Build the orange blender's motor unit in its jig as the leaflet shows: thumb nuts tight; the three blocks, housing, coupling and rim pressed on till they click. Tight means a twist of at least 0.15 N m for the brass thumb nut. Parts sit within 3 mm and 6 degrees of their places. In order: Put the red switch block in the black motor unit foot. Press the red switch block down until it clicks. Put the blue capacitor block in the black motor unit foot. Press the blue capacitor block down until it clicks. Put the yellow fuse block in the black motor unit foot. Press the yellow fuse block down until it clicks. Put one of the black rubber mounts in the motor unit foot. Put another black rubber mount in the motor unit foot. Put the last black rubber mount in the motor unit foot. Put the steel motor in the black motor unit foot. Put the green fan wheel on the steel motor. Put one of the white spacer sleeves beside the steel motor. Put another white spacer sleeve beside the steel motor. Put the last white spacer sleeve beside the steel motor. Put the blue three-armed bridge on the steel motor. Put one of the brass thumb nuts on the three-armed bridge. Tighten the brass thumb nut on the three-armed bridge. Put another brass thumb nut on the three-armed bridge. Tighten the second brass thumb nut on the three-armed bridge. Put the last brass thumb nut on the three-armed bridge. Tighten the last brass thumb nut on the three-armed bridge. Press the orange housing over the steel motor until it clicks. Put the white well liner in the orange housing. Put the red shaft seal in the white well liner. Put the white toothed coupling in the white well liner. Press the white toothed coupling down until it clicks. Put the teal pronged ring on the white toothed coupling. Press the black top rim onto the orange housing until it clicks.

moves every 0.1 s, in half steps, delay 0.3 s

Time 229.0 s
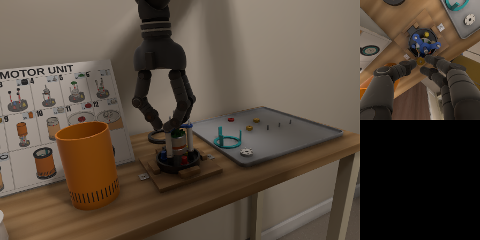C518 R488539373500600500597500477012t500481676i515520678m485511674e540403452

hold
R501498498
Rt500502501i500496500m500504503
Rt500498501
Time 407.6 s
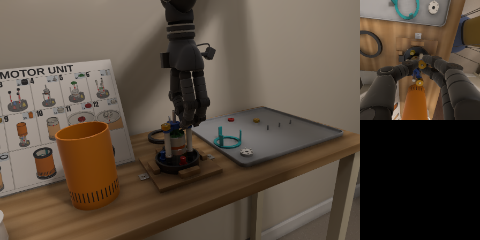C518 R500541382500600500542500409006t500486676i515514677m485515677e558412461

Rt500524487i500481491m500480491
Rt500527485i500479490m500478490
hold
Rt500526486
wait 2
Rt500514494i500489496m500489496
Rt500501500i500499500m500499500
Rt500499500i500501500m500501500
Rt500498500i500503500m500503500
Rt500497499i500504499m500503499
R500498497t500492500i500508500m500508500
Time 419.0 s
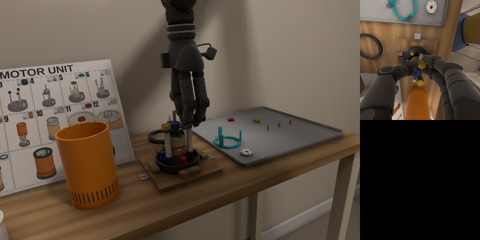C518 R500541382500600500542500409006t500486676i515514677m485514678e558412462

Rt500526486i500481491m500477490
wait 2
Rt500513494i500490496m500488496
Rt500500501i500499500m500499500
Rt500498500i500501500m500501500
Rt500498500i500503500m500502500
Rt500497499i500504499m500503499
Rt500493500i500508500m500507500
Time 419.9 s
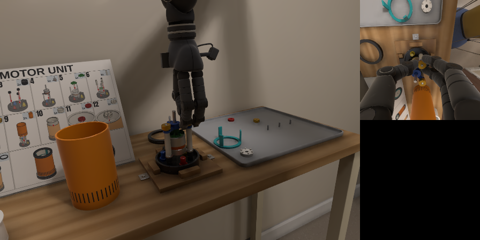C518 R500541382500600499533499406006t500486676i515513677m485515678e559412462

Rt500492500i500509500m500508499
Ri500508501m500507500
Ri500503500m500503500
Rm500500501
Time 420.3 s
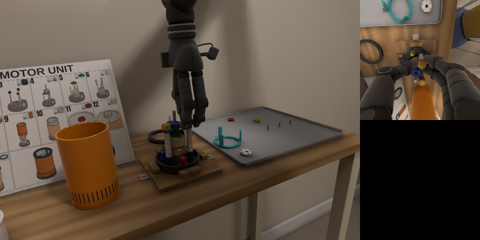C518 R500541382500600499533499406015t500481676i515518677m485519678e559412462

Ri500499500m500499500
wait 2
R500478497
R503458500
R513452512503494500500
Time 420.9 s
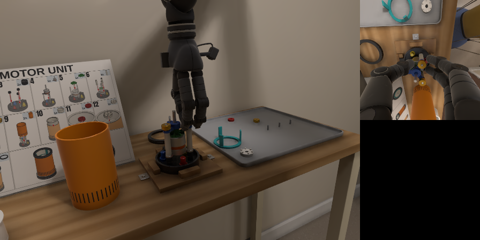C518 R500541382500600499533499406027t500475676i515524678m485524678e559412462

R529462528501484498500
R545488547500474500500e583486528
R558516564500466500500e603504532
R565528571500464500500e609512530
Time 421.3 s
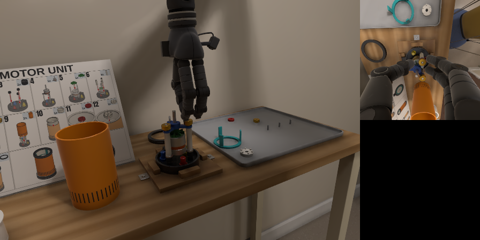C518 R502534383500600500535500406026t500475676i515524678m485524678e561407463

R565528571500462500500e608510524
R564528568500462500500
R564530568501464498500
R564528568501464498500
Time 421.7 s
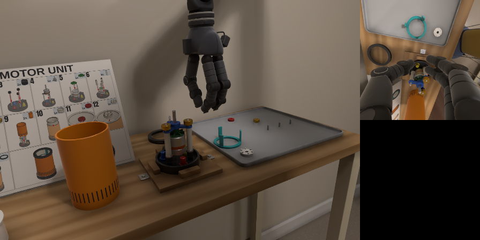C518 R514536397499600500556500417026t500475676i515524678m485524678e581406469

R564528568500462500500e605510505
R564528568500462500500e603506501
R563528570502464501500
R563528570502464501500
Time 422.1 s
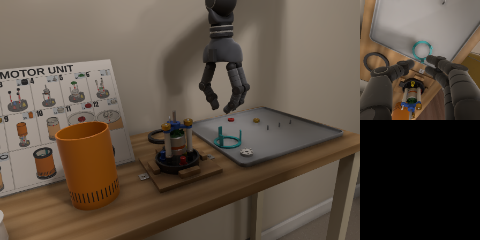C518 R528543414500600500577500437026t500475676i515524678m485524678e605410472

R566528570500462500500
R566528570500462500500
R561526569502464501500
R559524565502466501500
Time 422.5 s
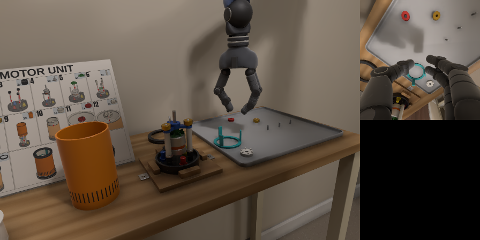C518 R542549430500600500592500461026t500475676i515524678m485524678e627412471

R554522559503470500500e576526481
R540518544503476500500e559530483
R527512527500484500500e542526486
R513502512500492500500e526516492
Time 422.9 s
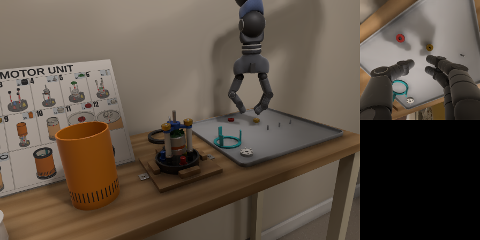C518 R556556446500600499599500488026t500475676i515524678m485524678e646414468

hold
hold
hold
R500498497
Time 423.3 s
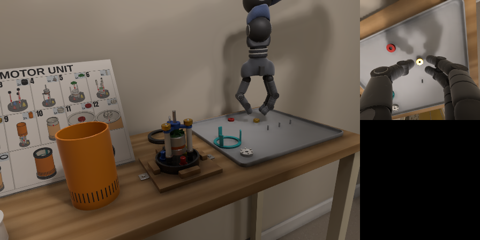C518 R562559453500600499600500502026t500475676i515524678m485524678e656419465

hold
hold
R500498497502494501500
R500498497502486501500
R498496496500478500500
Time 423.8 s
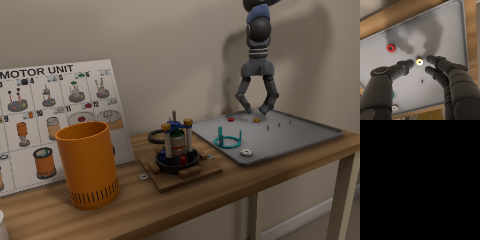C518 R562559454500600500600500502026t500475676i515524678m485524678e656419465

R498496496500472500500
R497496498500470500500
R497498498500472500500
R500498497500478500500
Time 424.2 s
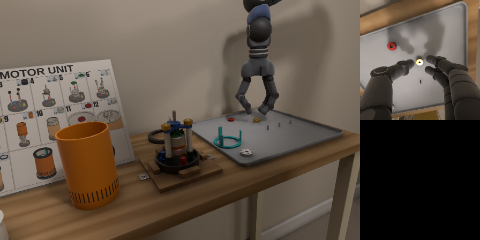C518 R562559453499600500599501512026t500475676i515524678m485524678e656419465

R500496497500484500500
R500496497
R500496497501498498500
hold
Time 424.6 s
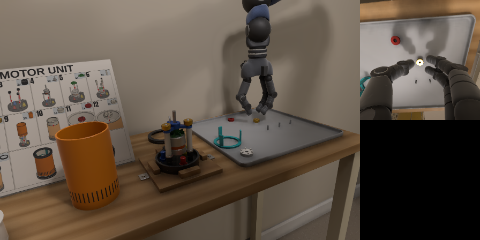C518 R562560454500600500595500532026t500475676i515524678m485524678e655419465

R500498497500500500500
hold
hold
hold
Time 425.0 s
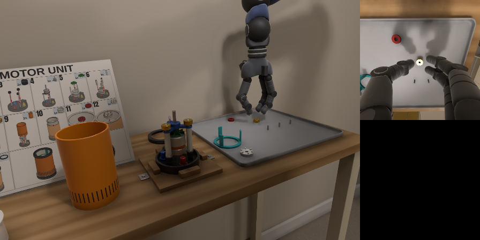C518 R562559454500600500593500536026t500475676i515524678m485524678e655419465

R501514496e492502501
R499530494e488508503
R498530496e489514502
R502524497e497512500
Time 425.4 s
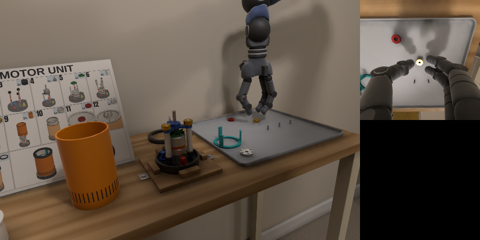C518 R562560454500600500593500536026t500475676i515524678m485524678e655419465

R501510498
hold
hold
Rt500502499i500498499m500497499
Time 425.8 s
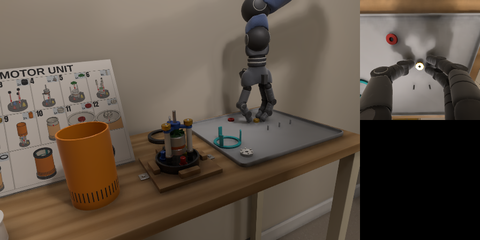C518 R562567453500600500593500536026t500475676i515524678m485524678e652421466

Rt500504499i500497499
Rm500497499
hold
Rt500500501i500499501m500499501
Rt500502501i500498501m500498501
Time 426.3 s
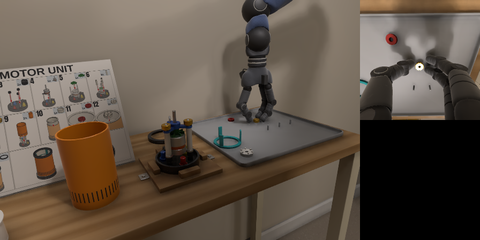C518 R562567453500600500593500536023t500477675i515523677m485522677e652421466

Rt500502501i500497501m500497501
Rt500503500i500496500m500496500
Rt500504500i500495500m500495500
Rt500499500i500495500m500499500
Rt500499500i500496500m500501500
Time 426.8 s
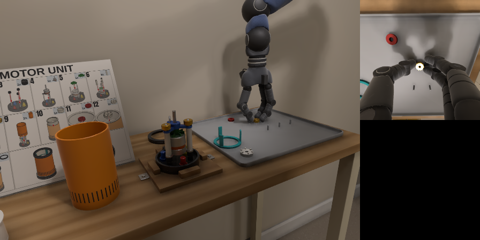C518 R562567453500600500593500536017t500479676i515519678m485519678e652421466

Ri500495500
Ri500495500
Ri500495500
Ri500495500
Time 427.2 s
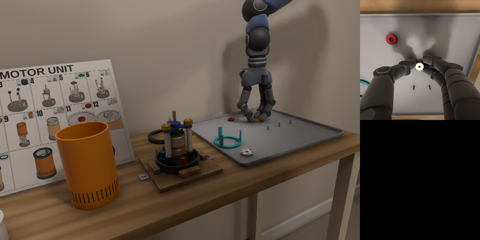C518 R562567453500600500593500536015t500479676i515514678m485518678e652421466

Rt500501500i500500499m500498500
Rt500504499i500499499m500496499
Ri500499499
Rt500505499m500496499
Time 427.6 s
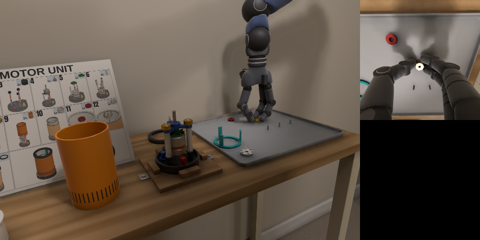C518 R562567453500600500593500536012t500479676i515509678m485519678e652421466

Rm500495499
Ri500499500
Ri500499500
Ri500498500m500494498
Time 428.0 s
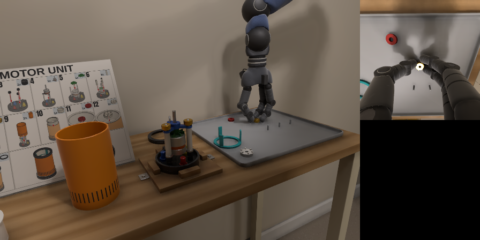C518 R562567453500600500593500536009t500481676i515508677m485518678e652421466

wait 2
R500484497
R497468493500498500500
R484458481500492500500
R469454468500484500500
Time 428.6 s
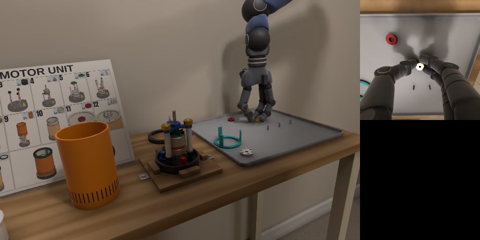C518 R562567453500600500593500536008t500481676i515506677m485518678e652421466

R449456451500474500500
R434460438500466500500e433486518
R427462430501464498500e413484521
R428462428501464498500e413488518
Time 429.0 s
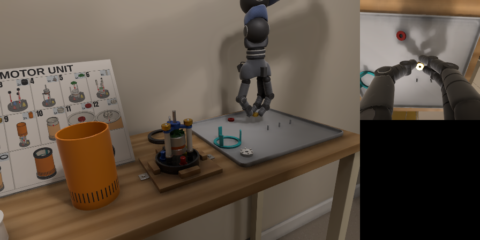C518 R558559450500600500591500542008t500481676i515506677m485518678e651419466

R433464429498462499500e416488513
R432462431498462499500e410484512
R430464430500464500500e405486508
R429464427500464500500e405488505
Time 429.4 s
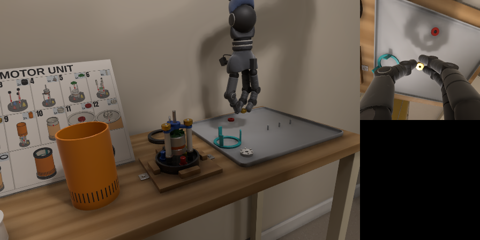C518 R543551436500600501577499564008t500481676i515506677m485518678e633416470

R430462430498464499500
R429462431498464499500
R432464431499464502500e408478490
R432462431499462502500e403472484
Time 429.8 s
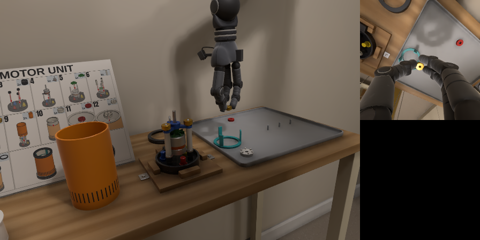C518 R530544422500600501558499581008t500481676i515506677m485518678e610412472

R430462430500462500500
R429462431500464500500
R435470436498468499500
R443476442498470499500
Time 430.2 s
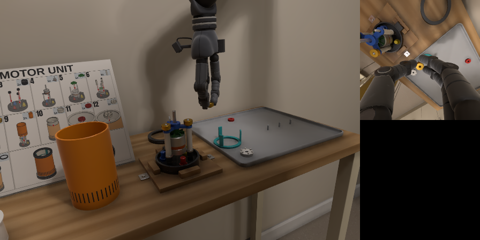C518 R513535405500600501529500596008t500481676i515506677m485518678e587407470

R462494460500480500500
R481510479499490502500e479506492
R494510491499496502500e497508498
Re503504502
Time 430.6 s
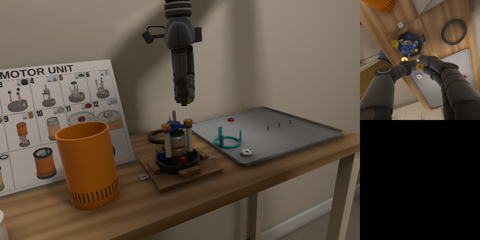C518 R498529391500600500503500600008t500481676i515506677m485518678e565403464

hold
hold
hold
hold
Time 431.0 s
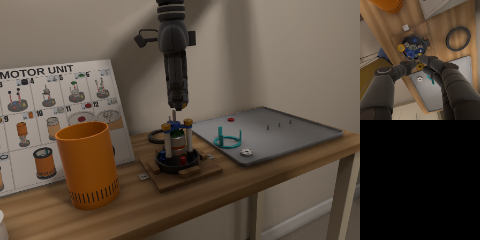C518 R496531389500600500498500600008t500481676i515506677m485518678e562404463

hold
hold
R488502496
R475506497
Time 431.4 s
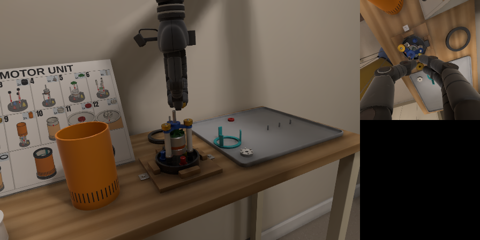C518 R496531389500600500499500600008t500481676i515506677m485518678e561404463

R468508497
R466510495
R476514495
R490514497
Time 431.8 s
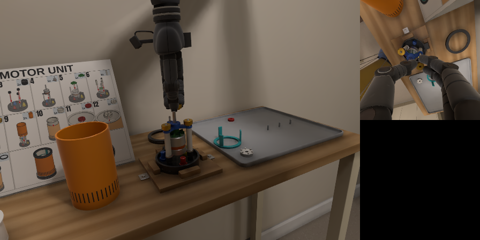C518 R492532389500600500499500600007t500482676i515506677m485518678e559404462

R498512499
R501512498
hold
R500500497
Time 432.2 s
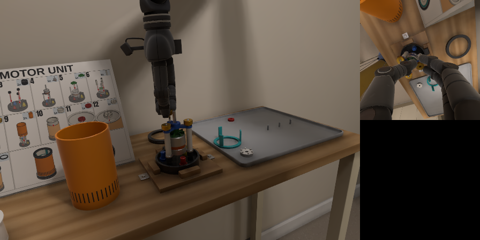C518 R488535389500600500499500600008t500482676i515506677m485518679e556407460

hold
hold
R500498497
R500504497
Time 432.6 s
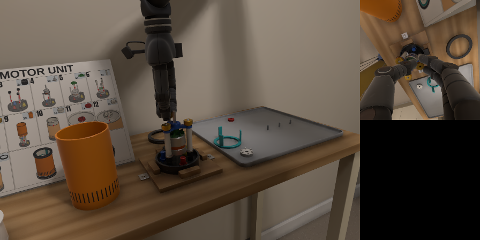C518 R488537389500600500499500600008t500482676i515506677m485518679e555408460

R500510497
hold
hold
hold
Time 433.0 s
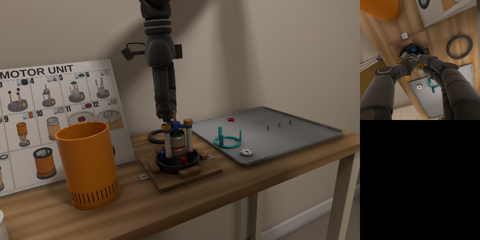C518 R488538389500600500499500600008t500482676i515506677m485518679e555409460

hold
R501498498500512500500t500512495i500495497m500489496
R501498498500528500500t500523489i500486493m500481492
R502498501500556500500t500532483i500480489m500473488
R502498504503580500500m500472487e511514505
